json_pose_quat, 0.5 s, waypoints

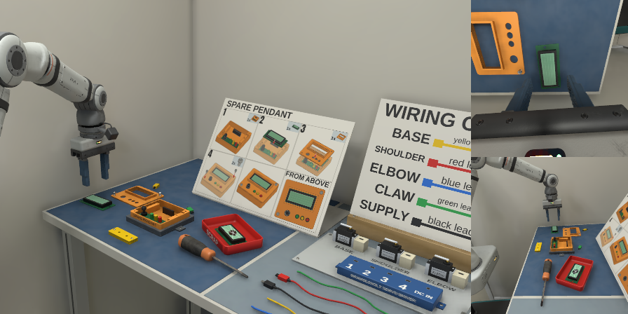R 560 209 77, 0 0 -100, -100 1 0, 54. Camera -247 -787 566, 79 52 -32, 56 -83 2
{"arm": {"position": [0.560, 0.209, 0.077], "rotation": [0.001, -0.703, 0.711, 0.001], "gripper": 0.054}}

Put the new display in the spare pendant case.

{"arm": {"position": [0.562, 0.210, 0.019], "rotation": [0.000, -0.703, 0.711, 0.002]}}
